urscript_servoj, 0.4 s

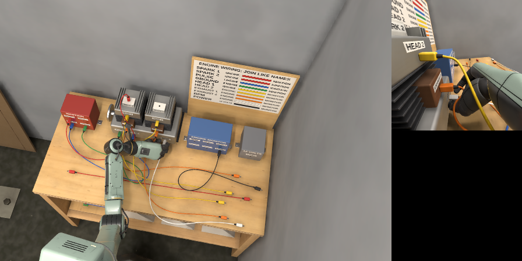R joints -22 25 75 -61 -89 128, 735 34 60, 65 -23 -72, -16 -97 16, 12, tips 21 33 149, 21 76 150, 8 53 89, -14 48 79. Torso joints 588. Base. Camera 36 -247 1746, 43 8 -90, 30 -95 6
servoj([-0.3850, 0.4432, 1.3010, -1.0577, -1.5526, 2.2307])
rq_move(229)
set_thumb([0.021, 0.033, 0.149])
set_index([0.021, 0.076, 0.150])
set_middle([0.008, 0.053, 0.089])
set_ring([-0.014, 0.048, 0.079])
set_torso([0.588])
set_base([0.000, 0.000, 0.0000])

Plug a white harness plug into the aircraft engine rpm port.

servoj([-0.3863, 0.3698, 1.6200, -1.0694, -1.6488, 1.9291])
rq_move(228)
set_thumb([0.023, 0.032, 0.149])
set_middle([0.007, 0.053, 0.089])
set_ring([-0.013, 0.048, 0.080])
set_base([0.000, 0.000, 0.0002])
